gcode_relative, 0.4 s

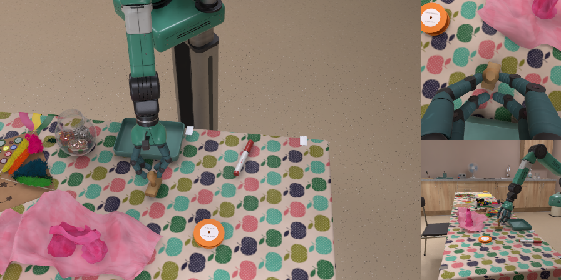R 399 484 66, 22 31 -93, 82 -57 1, 22, tips 18 -19 146, 18 19 146, -18 10 144, -18 -10 144. Camera 723 1180 1099, -39 -51 -77, -79 61 -1

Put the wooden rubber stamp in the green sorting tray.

G91 G1 X-4.1 Y-5.5 Z25.9 A0.0 B0.0 C0.0 S6.7
M100 (thumb) 0.0 1.2 -0.9
M100 (index) 0.0 -1.2 0.0
M100 (middle) 0.0 -1.6 -1.1
M100 (ring) 0.0 0.7 -1.0
